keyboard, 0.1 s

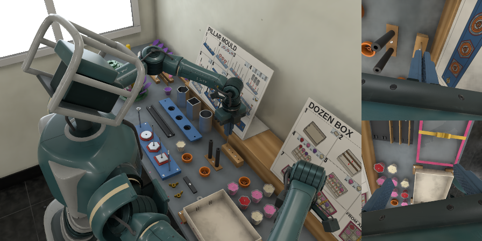R 260 761 442, 0 100 0, -66 0 -75, 110. L 172 882 931, 0 100 1, 88 -1 48, 3. Base. Camera 992, -1 66 75, 100 1 0

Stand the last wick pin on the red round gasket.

L> r3 x3
